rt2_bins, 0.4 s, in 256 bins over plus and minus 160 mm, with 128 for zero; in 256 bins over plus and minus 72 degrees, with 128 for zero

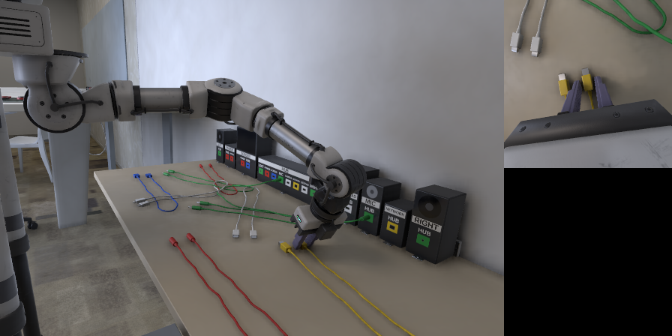R 707 -284 16, 6 50 -86, 99 -14 -1, 25. Base. Camera 211 -796 380, 53 81 -25, 84 -54 4

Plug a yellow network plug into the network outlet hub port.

0 128 128 128 128 128 128 254 128 128 128
